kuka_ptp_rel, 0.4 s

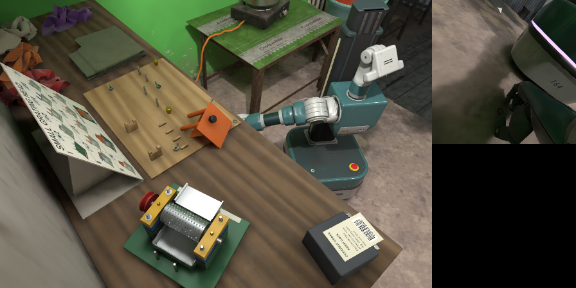R joints 154 110 91 79 35 37 -43, -143 -347 9, -1 0 -100, 4 100 0, 14, tips 17 26 106, 17 68 108, 6 43 74, -10 40 66, -21 39 60. Torso joints 116. Base. Camera 991 -667 1556, -64 4 -77, 8 100 -2

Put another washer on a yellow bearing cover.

PTP_REL {A1 0.77, A2 1.46, A3 -0.35, A4 -2.23, A5 -0.87, A6 0.39, A7 1.28}
GRIP(14.2)
